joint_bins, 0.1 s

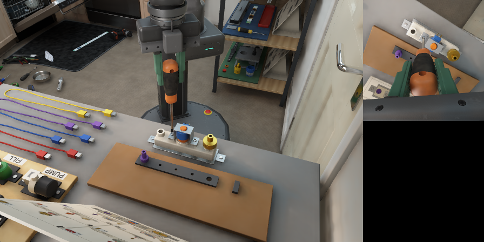R joints 17 42 68 0 70 -12, 590 -230 213, 1 0 -100, 8 100 0, 31. Torso joints 470. Camera 1055 -367 527, -70 24 -67, 33 94 0

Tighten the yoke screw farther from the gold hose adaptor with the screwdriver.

128 128 128 128 128 85 51 128
